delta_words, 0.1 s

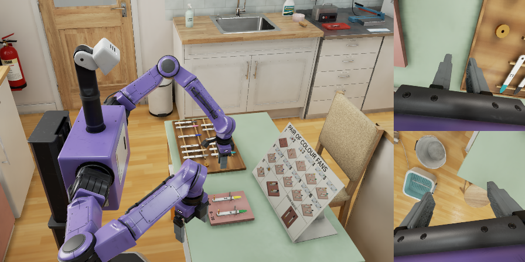R -8 858 739, 0 100 0, 66 0 75, 94. L 125 1032 1259, 0 100 -1, -17 1 98, 28. Base. Camera 1910, 1 56 83, 100 -1 0

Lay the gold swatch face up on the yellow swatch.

R right 0 L left 5 down 2 away 66 tipaway 0 B500500500
